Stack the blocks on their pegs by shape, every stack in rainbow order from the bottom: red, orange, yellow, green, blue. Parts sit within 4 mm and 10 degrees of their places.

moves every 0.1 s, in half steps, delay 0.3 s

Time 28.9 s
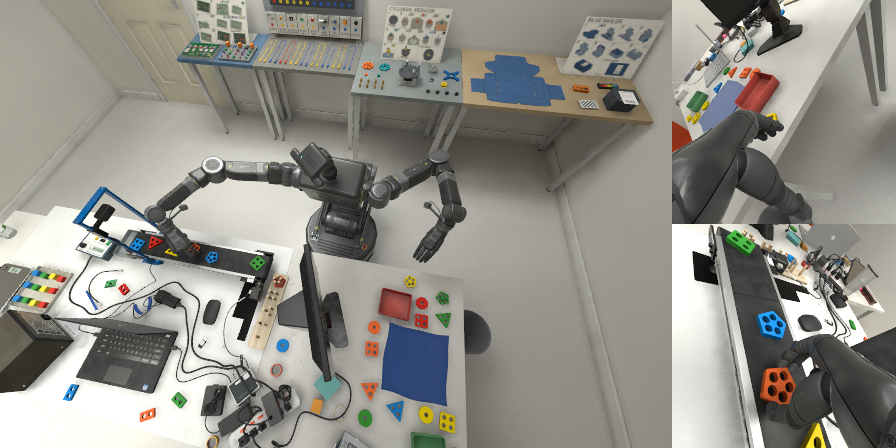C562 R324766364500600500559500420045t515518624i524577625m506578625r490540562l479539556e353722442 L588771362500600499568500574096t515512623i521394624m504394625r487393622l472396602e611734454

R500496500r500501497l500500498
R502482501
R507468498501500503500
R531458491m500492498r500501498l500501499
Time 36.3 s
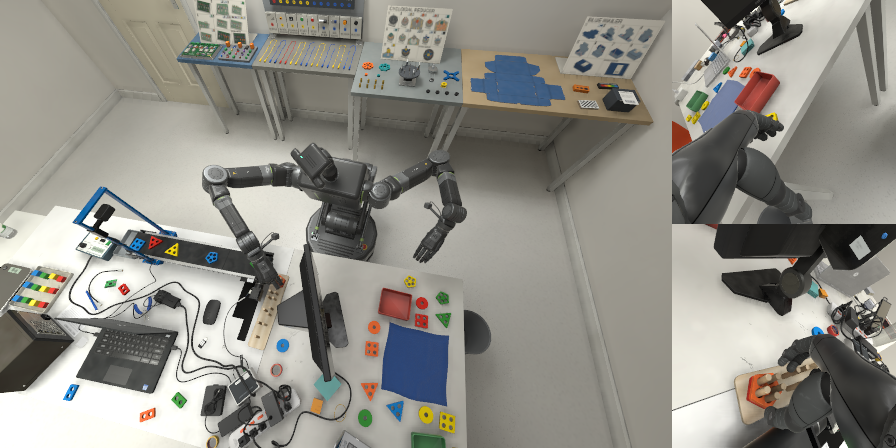C562 R422767333500600499553499415056t515511624i524582625m506582625r490541561l478540555e366704418 L588771362500600500568500574096t515512623i521394624m504394625r487393622l472396602e611734454

R463474597502482501500r500500502
R466478596502480501500r500500502
R465484598503480499500l501500501
R464488595503480499500r500499501
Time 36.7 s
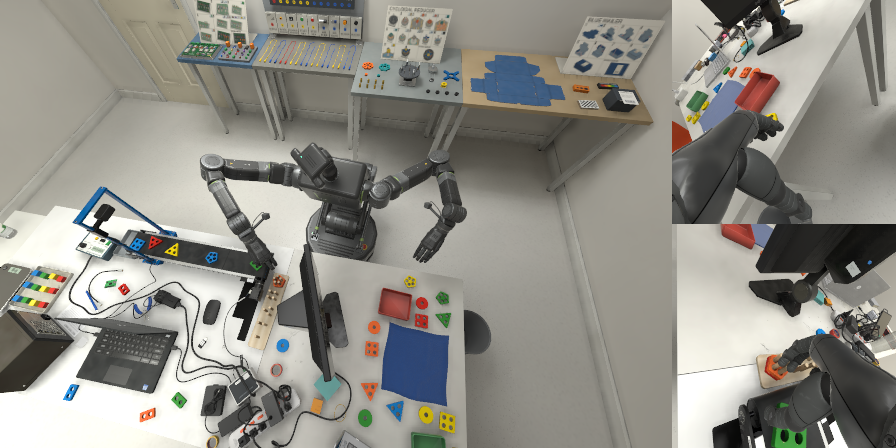C562 R414760353500600499563499422055t515512624i524582625m506582625r490541564l478540558e357710437 L588771362500600499568500574096t515512623i521394624m504394625r487393622l472396602e611734454

R465492592502482501500r500499501l501499501
R469496580502486501500
R476500564502492501500
R483502545502496501500
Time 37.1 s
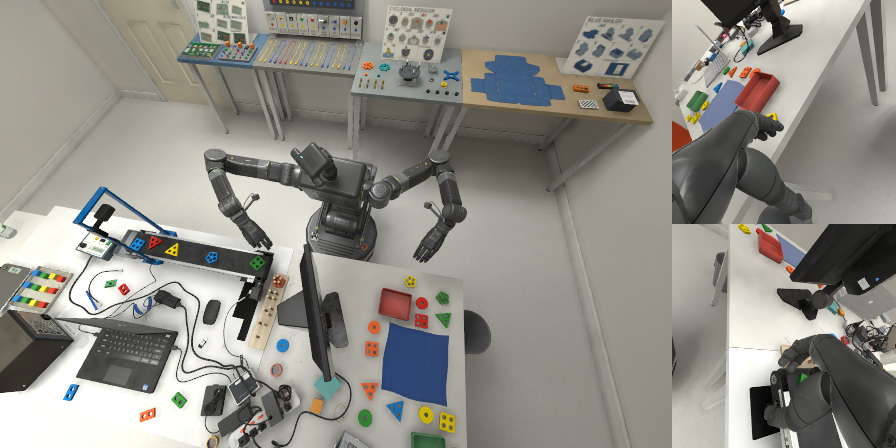C562 R407757373500600499573499432055t515512624i524582625m506582625r490541566l479539559e353723456 L588771362500600499568500574096t515512623i521394624m504394625r487393622l472396602e611734454

R491502524
R497500507
hold
hold
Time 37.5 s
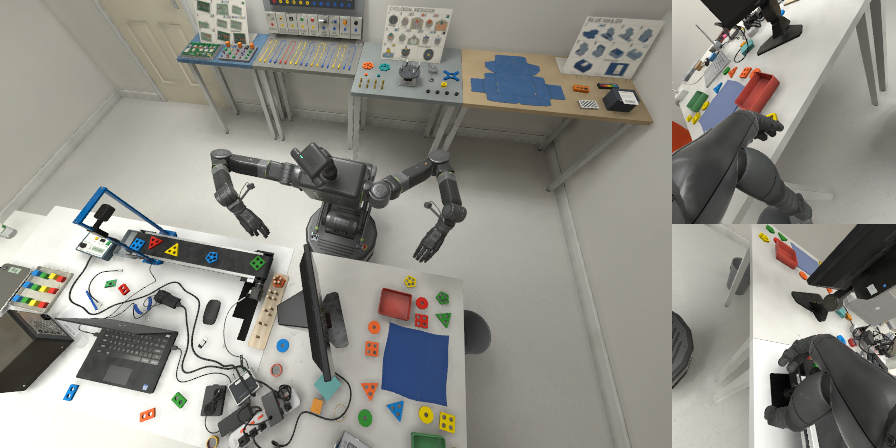C562 R403757383500600499576499435055t515512624i524582625m506582625r490540566l479539560e353732464 L588771362500600499568501574096t515512623i521394624m504394625r487393622l472396602e611734454

hold
hold
hold
R501500498
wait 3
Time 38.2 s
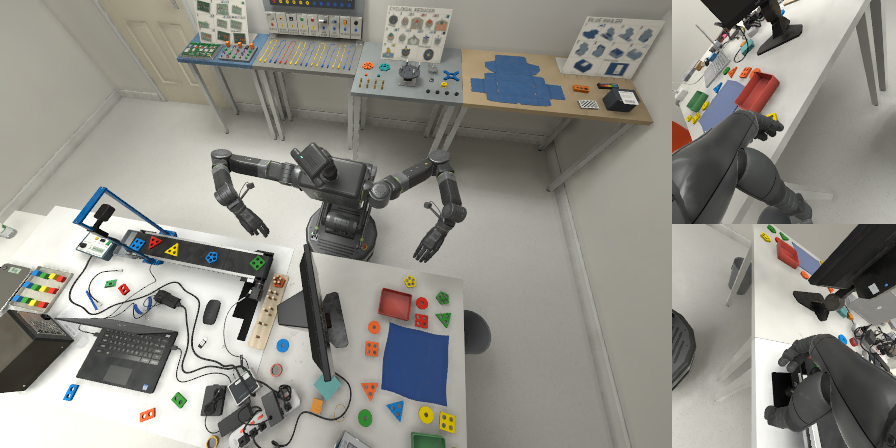C562 R403757383500600500576500435055t515512624i524582625m506582625r490540566l479539560e353732464 L588771362500600499568500574096t515512623i521394624m504394625r487393622l472396602e611734454

B499499500
B498495502
B496489505
B494484507
B491478509
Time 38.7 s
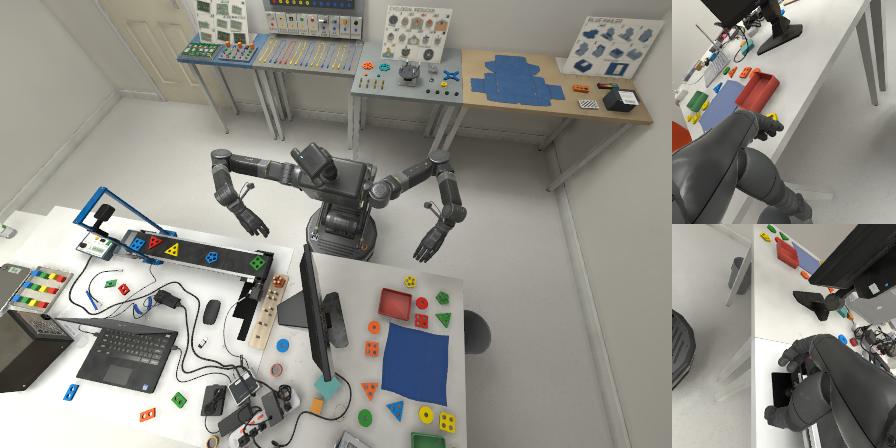C562 R403757383500600500576500435055t515512624i524582625m506582625r490540566l479539560e352732464 L588771362500600500568500574096t515512623i521394624m504394625r487393622l472396602e611734455

B489472511
B487467513
B486463515
B484458518
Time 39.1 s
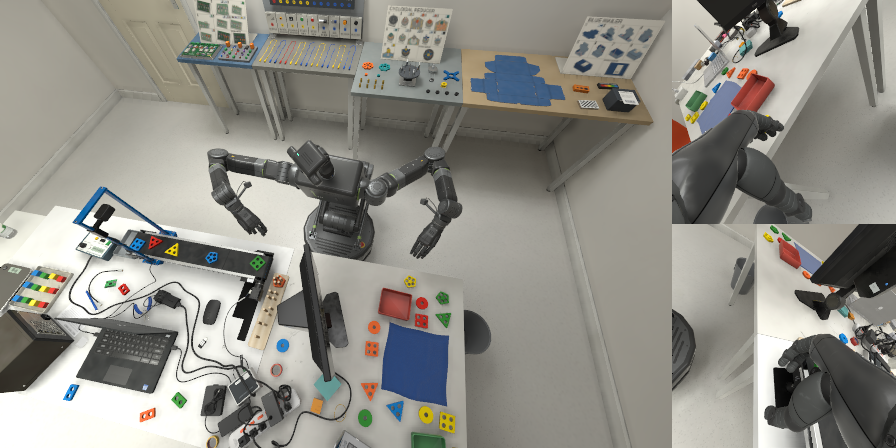C562 R398757386500600500577500436055t515512624i524582625m506582625r490540566l479539560e345732467 L584771369500600500566500575096t515512623i521394624m504394625r487393622l472396602e603734464

B483453519
B481449520
B479446522
B478442525
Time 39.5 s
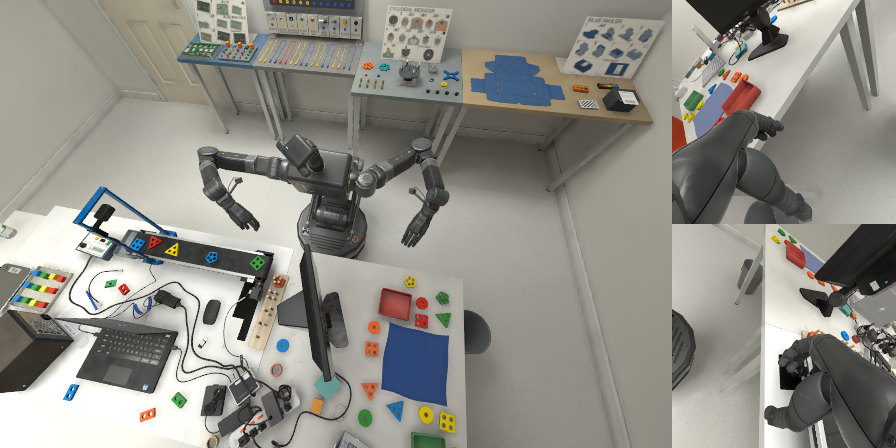C562 R388757393500600500580500440055t515512624i524582625m506582625r490540566l479539560e329732471 L574771385500600500562500578096t515512623i521394624m504394625r487393622l472396602e587734481

B478439525
B477436526
B475435527
B475433528
